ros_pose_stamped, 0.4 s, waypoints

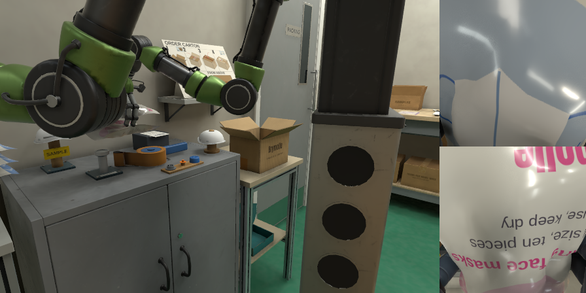R 556 -104 301, 2 17 -99, -98 20 1, 87, tips 0 -53 145, 12 52 146, -12 50 146. L 623 320 287, 24 4 -97, 14 -99 0, 96, tips 0 57 145, 12 -55 146, -12 -56 146. Base. Camera -94 550 436, 40 -88 -25, -91 -41 -1
right_pose: {position: {x: 0.5556, y: -0.1036, z: 0.3006}, orientation: {x: -0.628, y: 0.773, z: 0.058, w: 0.060}}
right_gripper: {position: 0.0871}
right_thumb: {thumb_x: 0.0000, thumb_y: -0.0533, thumb_z: 0.1452}
right_index: {index_x: 0.0115, index_y: 0.0518, index_z: 0.1461}
right_middle: {middle_x: -0.0115, middle_y: 0.0501, middle_z: 0.1463}
left_pose: {position: {x: 0.6233, y: 0.3200, z: 0.2872}, orientation: {x: -0.990, y: -0.068, z: -0.122, w: 0.010}}
left_gripper: {position: 0.0958}
left_thumb: {thumb_x: 0.0000, thumb_y: 0.0570, thumb_z: 0.1448}
left_index: {index_x: 0.0115, index_y: -0.0554, index_z: 0.1462}
left_middle: {middle_x: -0.0115, middle_y: -0.0562, middle_z: 0.1462}
base: {forward: 0.0000, left: 0.0000, turn_left: 0.000}

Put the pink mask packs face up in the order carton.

right_pose: {position: {x: 0.5540, y: -0.1067, z: 0.3012}, orientation: {x: -0.625, y: 0.776, z: 0.060, w: 0.062}}
right_gripper: {position: 0.0712}
right_thumb: {thumb_x: 0.0000, thumb_y: -0.0505, thumb_z: 0.1454}
right_index: {index_x: 0.0115, index_y: 0.0484, index_z: 0.1463}
right_middle: {middle_x: -0.0115, middle_y: 0.0487, middle_z: 0.1464}
left_pose: {position: {x: 0.6219, y: 0.3167, z: 0.2894}, orientation: {x: -0.990, y: -0.068, z: -0.122, w: 0.012}}
left_gripper: {position: 0.0807}
left_thumb: {thumb_x: 0.0000, thumb_y: 0.0531, thumb_z: 0.1452}
left_index: {index_x: 0.0115, index_y: -0.0522, index_z: 0.1467}
left_middle: {middle_x: -0.0115, middle_y: -0.0510, middle_z: 0.1463}
base: {forward: -0.0187, left: -0.0517, turn_left: -0.021}
